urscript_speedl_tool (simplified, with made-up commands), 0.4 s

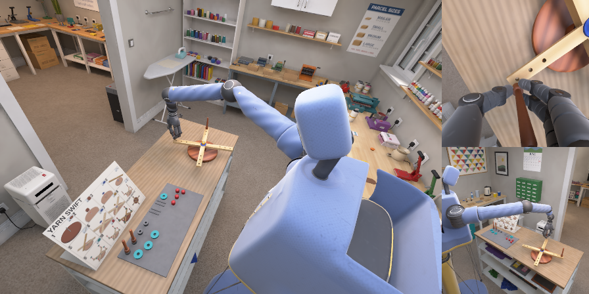R -227 959 1200, 5 100 -4, 73 -7 -68, 7, tips 0 -14 175, 15 15 177, -15 15 177. Base. Camera 1093, 8 65 76, 99 -13 0

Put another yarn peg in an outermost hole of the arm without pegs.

speedl(in_tool([0.023, 0.002, 0.017, -0.03, 0.01, 0.00]), a=5)
rq_move(255)
set_thumb([0.000, 0.000, 0.000])
set_index([0.000, 0.000, 0.000])
set_middle([0.000, 0.000, 0.000])
set_base([0.000, 0.000, 0.000])
